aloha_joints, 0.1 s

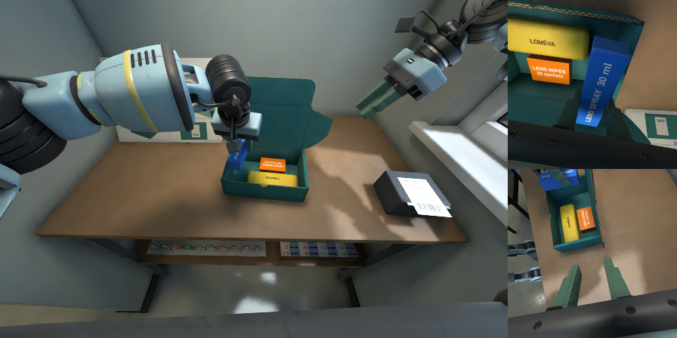R joints 140 54 -97 81 -53 81 -53, 579 -286 244, 8 54 -84, 99 -17 -1, 34. L joints 129 16 -94 87 -97 79 -122, 587 16 129, 30 -8 -95, 26 96 1, 32. Torso joints 357. Base. Head -2 49. Camera 210 -3 455, 66 -3 -75, -4 -100 0
[2.244, 0.273, -1.641, 1.523, -1.699, 1.379, -2.136, 0.29, 2.448, 0.949, -1.696, 1.406, -0.930, 1.417, -0.932, 0.31, 0.357, 0.000, 0.000, 0.000, -0.039, 0.849]

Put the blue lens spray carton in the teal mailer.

[2.231, 0.271, -1.648, 1.514, -1.710, 1.367, -2.138, 0.27, 2.447, 0.949, -1.696, 1.406, -0.930, 1.417, -0.932, 0.31, 0.357, 0.000, 0.000, 0.000, -0.038, 0.849]
